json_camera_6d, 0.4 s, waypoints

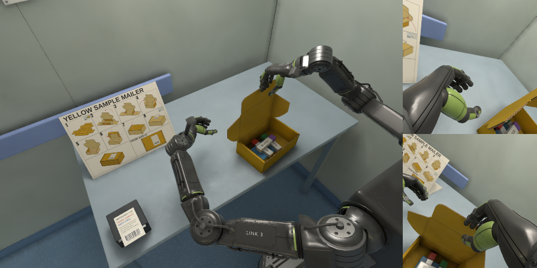R 251 -168 913, -18 63 76, -67 -64 38, 19, tips 14 29 124, 22 62 127, 4 64 126, -13 62 122, -29 64 110. L 39 -31 994, 84 1 55, 42 62 -66, 47, tips 15 -16 124, 21 -78 125, 4 -78 125, -12 -78 122, -28 -81 109. Base. Camera 1687, -5 -66 -75
{"right": {"position": [0.251, -0.168, 0.913], "rotation": [-0.718, 0.442, -0.538, -0.673, -0.637, 0.375], "gripper": 0.019, "thumb": [0.014, 0.029, 0.124], "index": [0.022, 0.062, 0.127], "middle": [0.004, 0.064, 0.126], "ring": [-0.013, 0.062, 0.122], "little": [-0.029, 0.064, 0.110]}, "left": {"position": [0.039, -0.031, 0.994], "rotation": [0.347, -0.784, -0.515, 0.424, 0.620, -0.660], "gripper": 0.047, "thumb": [0.015, -0.016, 0.124], "index": [0.021, -0.078, 0.125], "middle": [0.004, -0.078, 0.125], "ring": [-0.012, -0.078, 0.122], "little": [-0.028, -0.081, 0.109]}, "base": [0.000, 0.000, 0.000]}

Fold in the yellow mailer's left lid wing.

{"right": {"position": [0.248, -0.198, 0.915], "rotation": [-0.640, 0.493, -0.589, -0.751, -0.560, 0.348], "gripper": 0.035, "thumb": [0.015, 0.022, 0.124], "index": [0.021, 0.072, 0.126], "middle": [0.004, 0.072, 0.125], "ring": [-0.013, 0.072, 0.122], "little": [-0.027, 0.074, 0.109]}, "left": {"position": [0.039, -0.031, 0.995], "rotation": [0.346, -0.785, -0.514, 0.424, 0.620, -0.660], "gripper": 0.047, "thumb": [0.015, -0.015, 0.124], "index": [0.021, -0.077, 0.125], "middle": [0.004, -0.078, 0.125], "ring": [-0.012, -0.078, 0.122], "little": [-0.027, -0.080, 0.109]}, "base": [0.000, 0.000, 0.000]}
